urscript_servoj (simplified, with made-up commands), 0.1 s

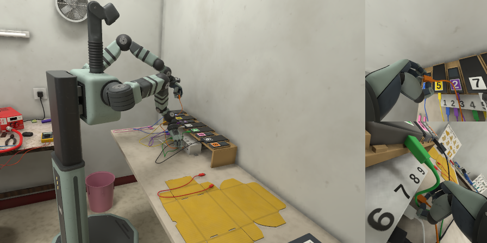R joints 102 -18 23 78 66 -33 102, 462 -170 22, 7 -10 -99, -31 -95 7, 5, tips 14 26 90, 15 50 92, 5 38 52, -8 36 47. L joints 140 -8 34 89 35 -13 30, 591 16 270, 7 -20 -98, -94 -34 0, 2, tips 12 -28 90, 16 -48 92, 5 -38 52, -8 -37 47. Torso joints 752. Base. Camera -388 -1125 647, 63 70 -33, 76 -65 8
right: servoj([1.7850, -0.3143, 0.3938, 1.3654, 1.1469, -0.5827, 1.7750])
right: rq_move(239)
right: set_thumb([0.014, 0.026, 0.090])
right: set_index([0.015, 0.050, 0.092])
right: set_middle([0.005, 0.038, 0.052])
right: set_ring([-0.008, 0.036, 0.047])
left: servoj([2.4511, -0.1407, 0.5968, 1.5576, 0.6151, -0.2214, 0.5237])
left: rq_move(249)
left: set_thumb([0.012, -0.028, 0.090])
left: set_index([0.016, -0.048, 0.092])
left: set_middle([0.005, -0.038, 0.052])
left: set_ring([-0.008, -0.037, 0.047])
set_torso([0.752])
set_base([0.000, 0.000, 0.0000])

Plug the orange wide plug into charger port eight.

right: servoj([1.7804, -0.3172, 0.3890, 1.3552, 1.1466, -0.5868, 1.7702])
right: rq_move(255)
right: set_thumb([0.016, 0.035, 0.087])
right: set_index([0.017, 0.042, 0.088])
left: rq_move(255)
left: set_thumb([0.013, -0.036, 0.087])
left: set_index([0.017, -0.039, 0.087])
set_base([0.000, 0.000, 0.0001])
